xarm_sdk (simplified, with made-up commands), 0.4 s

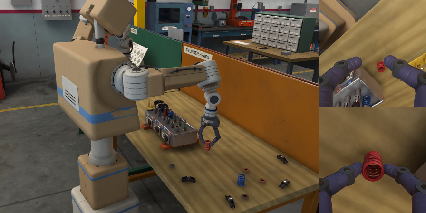R 471 -194 62, 0 0 -100, -37 93 0, 25, tips 0 -21 145, 0 21 146. L 327 377 230, 0 0 -100, 71 70 0, 30, tips 0 23 146, 0 -23 147. Base. Camera -455 -1112 750, 53 77 -37, 83 -56 3
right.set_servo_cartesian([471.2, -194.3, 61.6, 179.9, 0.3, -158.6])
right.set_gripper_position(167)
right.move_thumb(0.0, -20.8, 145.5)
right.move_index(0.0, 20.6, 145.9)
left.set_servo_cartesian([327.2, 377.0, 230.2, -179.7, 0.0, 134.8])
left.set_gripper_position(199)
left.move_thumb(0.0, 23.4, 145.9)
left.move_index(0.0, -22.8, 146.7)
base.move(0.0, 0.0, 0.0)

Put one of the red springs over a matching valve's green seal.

right.set_servo_cartesian([456.7, -153.4, 146.0, 179.8, 0.1, -158.6])
right.set_gripper_position(70)
right.move_thumb(0.0, -12.2, 142.7)
right.move_index(0.0, 9.6, 141.8)
left.set_servo_cartesian([326.9, 377.2, 230.2, -179.7, 0.0, 134.8])
left.set_gripper_position(202)
left.move_index(0.0, -23.0, 146.8)
